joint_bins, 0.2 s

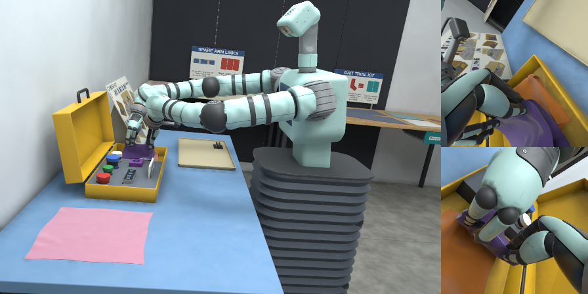R joints 83 30 -69 46 128 -62 -45, 661 -62 77, 14 1 -99, 19 98 3, 0, tips 12 30 106, 17 42 105, 4 42 105. L joints 81 24 -67 65 -109 57 135, 589 -61 76, 14 0 -99, -20 98 -2, 0, tips 12 -29 106, 18 -41 105, 4 -43 105. Torso joints 225. Base. Camera 448 1307 488, -9 -96 -28, -99 6 11

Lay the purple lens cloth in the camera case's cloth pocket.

127 130 124 126 134 128 122 1 128 128 128 128 128 128 128 128 128 128 121 127 120 128 127 127 0 128 128 128 128 128 128 128 128 128 129 128 128 128
